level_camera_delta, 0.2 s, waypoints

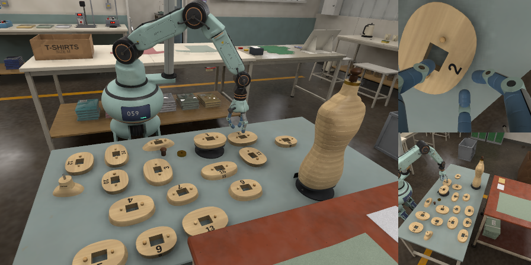R 220 582 1109, 2 100 -5, -40 5 92, 48, tips 0 -54 147, 18 10 146, -18 10 146. Base. Camera 635, 2 49 87, 100 -3 0

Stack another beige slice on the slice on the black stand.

R500521500500500500501t500500500i500500500m500500500 B500500500
